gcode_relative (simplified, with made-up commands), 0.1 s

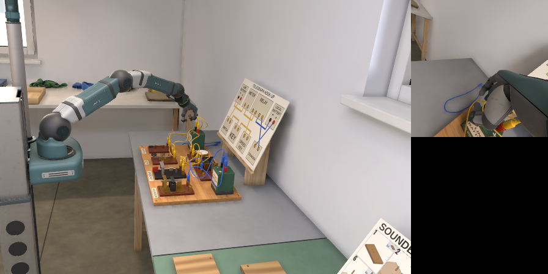R 750 365 154, -1 15 -99, 96 27 3, 10, tips 17 29 106, 18 65 108, 6 43 74. Base. Camera 38 -1443 755, 39 86 -33, 92 -39 7

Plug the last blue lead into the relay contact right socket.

G91 G1 X0.6 Y6.5 Z-19.4 A-0.2 B-0.1 C0.6 S10.0
